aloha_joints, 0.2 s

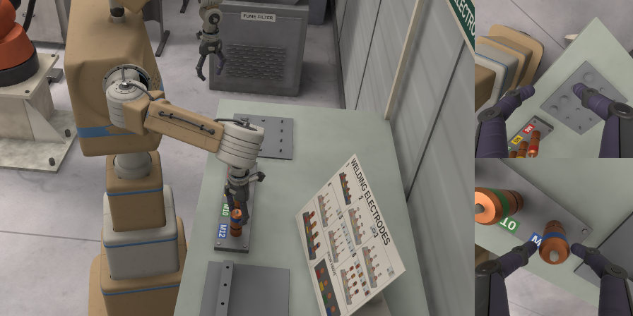R joints 91 41 -125 116 -58 -14 -125, 300 -289 98, 0 0 -100, 29 -96 0, 43, tips 0 -30 146, 0 30 147. L joints 111 46 -119 127 -71 4 15, 309 298 221, 0 0 -100, 89 45 0, 49, tips 0 33 146, 0 -33 147. Torso joints 660. Base. Camera 69 -1307 1245, 16 73 -66, 98 -18 4
[1.944, 0.810, -2.071, 2.225, -1.238, 0.061, 0.261, 0.39, 0.000, 0.033, 0.146, 0.000, -0.033, 0.147, 1.592, 0.709, -2.186, 2.030, -1.014, -0.241, -2.189, 0.34, 0.000, -0.030, 0.146, 0.000, 0.030, 0.147, 0.660, 0.000, 0.000, 0.000]

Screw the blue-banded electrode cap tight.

[1.945, 0.811, -2.071, 2.226, -1.238, 0.062, 0.261, 0.39, 0.000, 0.033, 0.146, 0.000, -0.033, 0.147, 1.614, 0.699, -2.218, 2.033, -0.992, -0.234, -2.638, 0.26, 0.000, -0.025, 0.146, 0.000, 0.024, 0.147, 0.660, 0.000, 0.000, 0.000]
